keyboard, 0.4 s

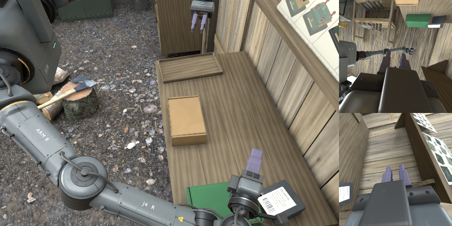R 202 587 335, 40 0 92, 0 -100 0, 22. L 93 575 952, -26 40 -88, 96 0 -28, 28. Base. Camera 989, -3 76 65, 100 5 0

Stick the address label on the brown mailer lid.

B -5 -68 3.5
